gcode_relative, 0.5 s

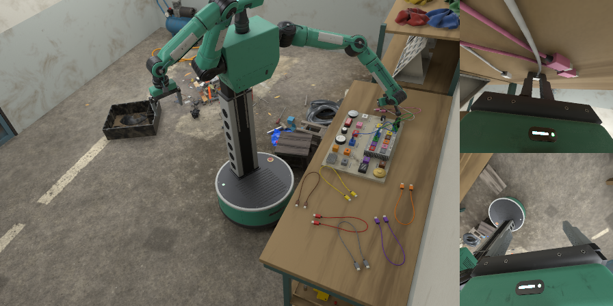R 262 -538 509, 0 0 -100, 0 -100 0, 110. L 408 712 16, -68 25 -69, -34 -94 0, 15. Base. Camera 1621 -906 1471, -66 31 -68, 52 85 -12

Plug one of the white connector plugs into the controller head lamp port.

T1 G91 G1 X0.4 Y0.8 Z0.2
T2 G91 G1 X3.9 Y1.8 Z24.1 A-0.6 B-2.0 C1.2 S0.0
